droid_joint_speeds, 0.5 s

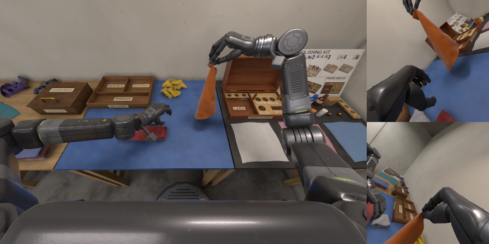R joints 52 31 -17 93 98 -70 -36, 522 -112 382, 22 63 -74, 25 70 67, 0, tips 13 38 126, 22 49 125, 5 53 127, -12 47 122, -28 49 110. L joints 71 55 -101 126 0 -39 79, 433 87 141, 35 -26 -90, -73 52 -44, 39, tips 15 -19 125, 21 -74 126, 4 -74 126, -13 -74 121, -27 -77 109. Torso joints 363. Base. Head 0 54. Camera 67 0 624, 58 0 -82, 0 -100 0

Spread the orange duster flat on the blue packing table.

[0.13, -0.10, -0.02, -0.30, 0.21, -0.26, -0.27, 1.00, 0.000, 0.000, 0.000, 0.000, 0.000, 0.000, 0.000, 0.000, 0.000, 0.000, 0.000, 0.000, 0.000, 0.000, 0.000, -0.08, 0.07, 0.05, -0.02, -0.18, 0.23, 0.03, 0.59, 0.000, 0.000, 0.000, 0.000, 0.000, 0.000, 0.000, 0.000, 0.000, 0.000, 0.000, 0.000, 0.000, 0.000, 0.000, 0.000, 0.000, 0.000, 0.000, 0.00, 0.00]
